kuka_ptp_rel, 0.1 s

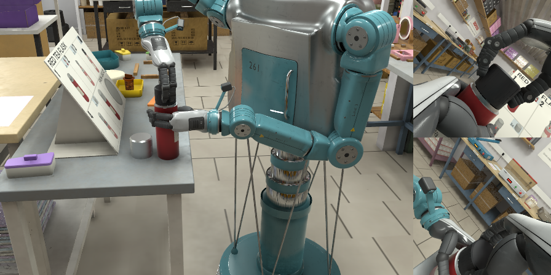R joints 144 37 -135 123 116 -25 -1, 421 -86 179, 0 0 -100, 40 92 0, 44, tips 16 17 124, 22 76 125, 4 76 125. L joints 5 -1 -38 115 13 -24 74, 424 -121 118, 17 -99 -2, -99 -17 0, 19, tips 15 -32 123, 21 -73 124, 4 -59 124. Torso joints 280. Base. Camera 1007 736 537, -59 -68 -43, -75 66 0

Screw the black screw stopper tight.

R: PTP_REL {A1 2.90, A2 -3.17, A3 -2.86, A4 1.20, A5 -6.12, A6 2.83, A7 11.39}
R: GRIP(29.4)
L: PTP_REL {A1 0.02, A2 -0.07, A3 -0.01, A4 -0.04, A5 -0.04, A6 -0.04, A7 -0.02}
L: GRIP(3.6)
